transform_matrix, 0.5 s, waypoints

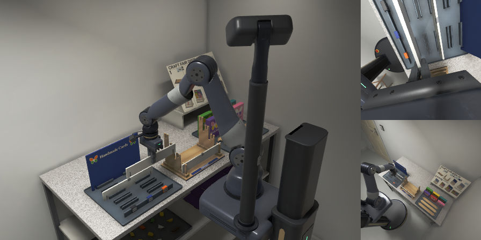R 464 149 958, 0 1 -100, 100 -1 0, 5. Base. Camera -537 931 1821, 64 -62 -46, -70 -71 -2
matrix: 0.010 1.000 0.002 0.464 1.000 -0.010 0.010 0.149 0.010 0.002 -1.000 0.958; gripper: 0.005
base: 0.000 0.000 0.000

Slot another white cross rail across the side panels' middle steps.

matrix: 0.010 1.000 -0.002 0.452 1.000 -0.010 0.002 -0.042 0.002 -0.002 -1.000 0.972; gripper: 0.000
base: 0.000 0.000 -0.001
